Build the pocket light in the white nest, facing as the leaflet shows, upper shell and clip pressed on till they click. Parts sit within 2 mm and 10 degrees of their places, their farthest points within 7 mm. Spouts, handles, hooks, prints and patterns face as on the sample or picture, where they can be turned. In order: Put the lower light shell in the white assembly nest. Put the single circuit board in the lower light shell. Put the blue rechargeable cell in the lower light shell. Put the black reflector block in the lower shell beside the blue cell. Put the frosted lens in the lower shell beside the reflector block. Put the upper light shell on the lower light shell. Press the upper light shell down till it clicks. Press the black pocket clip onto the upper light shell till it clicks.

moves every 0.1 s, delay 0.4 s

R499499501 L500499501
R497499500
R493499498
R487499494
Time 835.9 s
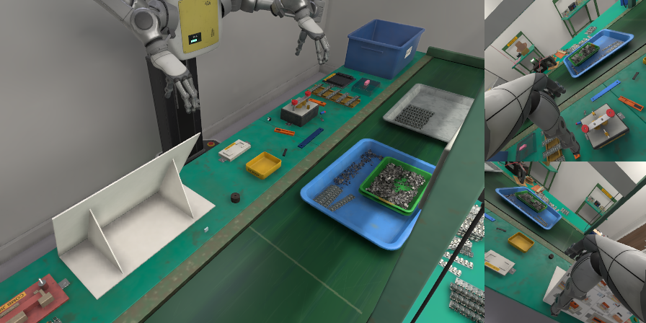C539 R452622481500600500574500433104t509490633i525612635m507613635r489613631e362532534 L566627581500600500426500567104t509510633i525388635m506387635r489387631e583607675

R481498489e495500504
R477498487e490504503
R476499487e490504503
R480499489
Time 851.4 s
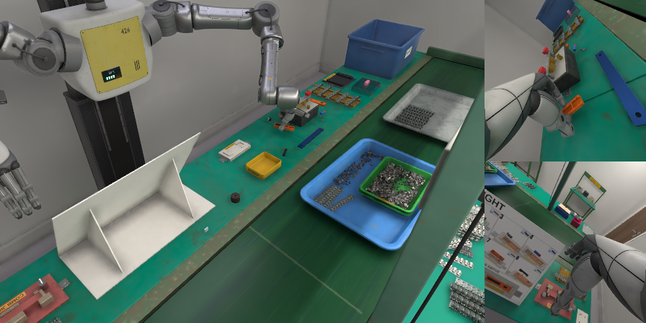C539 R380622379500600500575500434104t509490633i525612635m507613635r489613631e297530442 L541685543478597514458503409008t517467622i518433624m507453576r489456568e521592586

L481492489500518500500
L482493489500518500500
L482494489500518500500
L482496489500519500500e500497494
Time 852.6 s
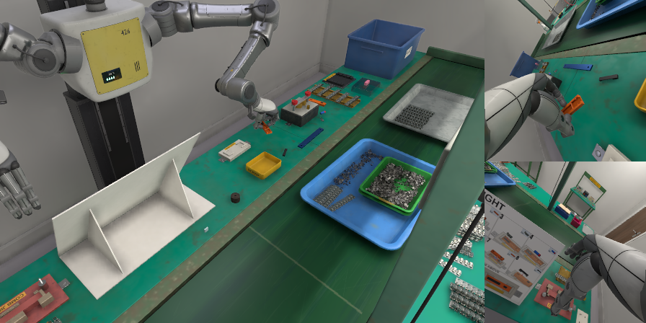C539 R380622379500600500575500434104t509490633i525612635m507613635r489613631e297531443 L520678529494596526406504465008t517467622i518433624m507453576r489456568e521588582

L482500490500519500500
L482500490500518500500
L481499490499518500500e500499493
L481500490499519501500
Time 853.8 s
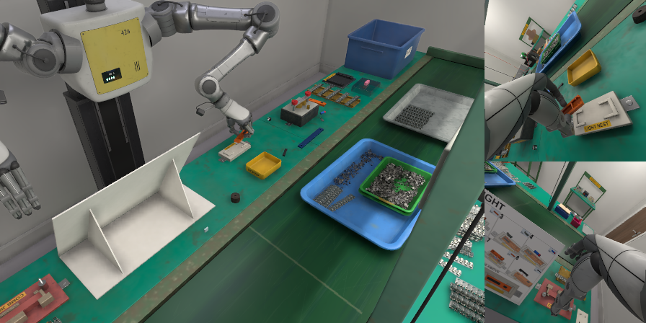C539 R380622379500600500575500434104t509490633i525612635m507613635r489613631e297531443 L498679515515596522411504545008t517467622i518433624m507453576r489456568e521590574

L498512501
L500509502499500501500
L500505501
L500502501
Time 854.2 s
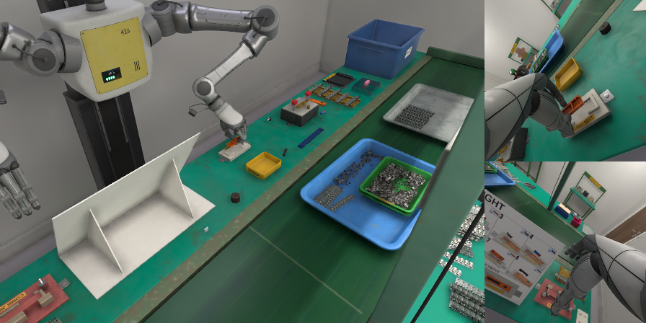C539 R380622379500600500575500434104t509490633i525612635m507613635r489613631e297531443 L493682512519596519421503561008t517467622i518433624m507453576r489456568e520593572

hold
hold
hold
hold
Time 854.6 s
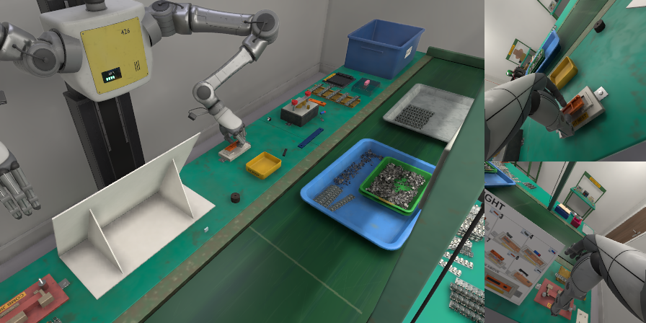C539 R380622379500600500575500434104t509490633i525612635m507613635r489613631e297531443 L492686512518597518422503562008t517467622i518433624m507453576r489456568e520596572

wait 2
L500502500
L500503499500499499500
L500503499
L500502500500500500500
L500501501500501500500
L499500501500502500500
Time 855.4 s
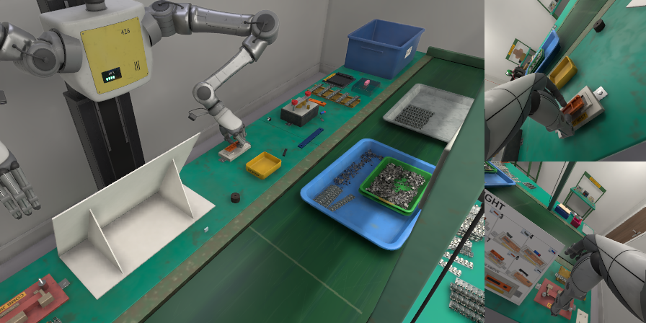C539 R380622379500600500575500434104t509490633i525612635m507613635r489613631e297531443 L492687511518597518422503562008t517467622i518433624m507453576r489456568e520596572

L499500501500503500500
L500500501500504500500
Le500497500
L500500502
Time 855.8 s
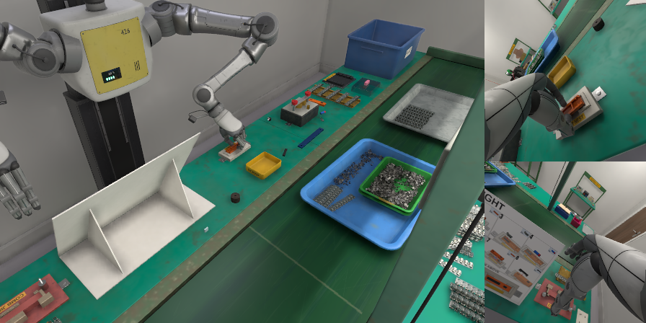C539 R380622379500600500575500434104t509490633i525612635m507613635r489613631e297531443 L493688511519596519422503562008t517467622i518433624m507453576r489456568e520598571

L500500502499498500500
L500500502499496500500
L500500501500496500500
hold
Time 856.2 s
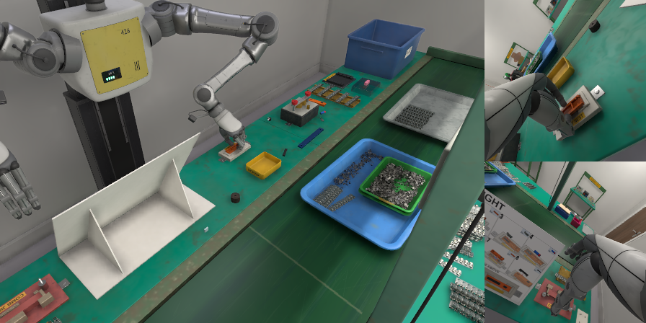C539 R380622379500600500575500434104t509490633i525612635m507613635r489613631e297531443 L492688511520596518424503565008t517467622i518433624m507453576r489456568e520597571

L500501501500501500500
L500502501500502500500t500498500i500501500
L500502501500502500500t500499500
Lt500501500i500499500
